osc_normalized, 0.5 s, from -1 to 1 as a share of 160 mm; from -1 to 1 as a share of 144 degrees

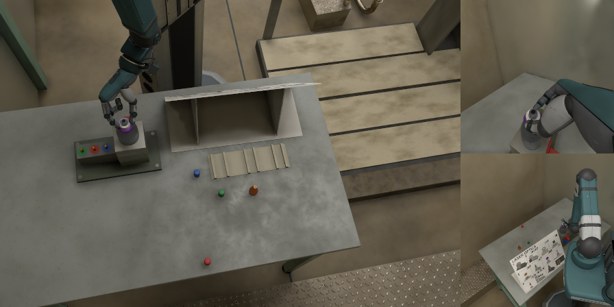R 173 -432 221, 54 -30 -79, -49 -87 0, 14, tips 16 26 124, 15 65 125, 7 45 63. Base. Camera 647 -678 1296, -18 32 -93, 75 65 8

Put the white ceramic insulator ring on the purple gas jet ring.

[0.000, 0.000, 0.000, 0.000, 0.000, 0.000, 0.47, -0.006, -0.120, 0.014, -0.009, 0.124, 0.018, 0.000, -0.006, 0.013, 0.000, 0.000, 0.000]
